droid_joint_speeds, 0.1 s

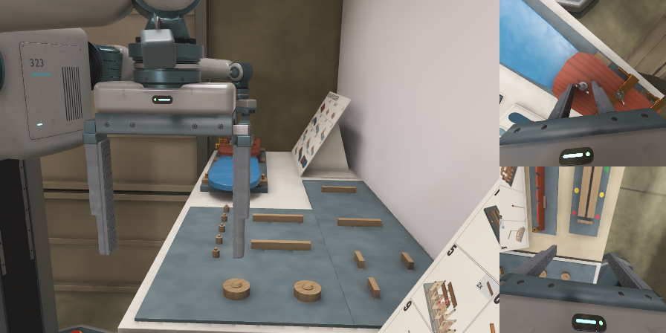R joints 100 55 -93 88 -85 96 -73, 642 -418 177, 0 0 -100, -96 -28 0, 128. L joints 82 101 -85 114 90 -86 -106, 360 621 78, -1 1 -100, -87 49 1, 45. Torso joints 643. Base. Camera 837 -776 360, -29 93 -24, 95 30 2

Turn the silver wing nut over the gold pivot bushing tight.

[0.00, 0.00, 0.00, 0.00, 0.00, 0.00, 0.00, 0.00, 0.13, 0.03, 0.39, 0.18, 0.21, -0.48, 0.16, 0.65, 0.000, 0.000, 0.000, 0.00]
